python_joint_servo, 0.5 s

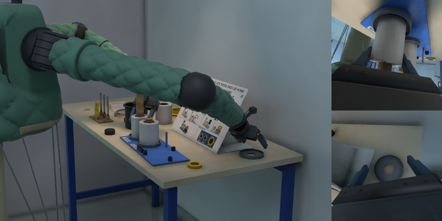R joints 69 71 -93 102 -137 28 47, 833 -488 58, 72 15 -68, 20 -98 -1, 109. L joints 90 29 -115 101 136 -67 77, 599 -21 92, -66 -32 -68, 44 -90 0, 76. Torso joints 680. Base. Camera -720 -1828 697, 61 75 -24, 78 -63 0
right.servo_j([1.209, 1.235, -1.628, 1.777, -2.398, 0.497, 0.829])
right.gripper.move(0.109)
left.servo_j([1.564, 0.500, -2.003, 1.756, 2.373, -1.166, 1.350])
left.gripper.move(0.076)
torso.move(0.680)
base.move(0.000, 0.000, 0.000)

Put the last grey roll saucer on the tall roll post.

right.servo_j([1.209, 1.236, -1.628, 1.778, -2.399, 0.497, 0.829])
left.servo_j([1.565, 0.499, -2.003, 1.756, 2.373, -1.167, 1.352])
left.gripper.move(0.101)
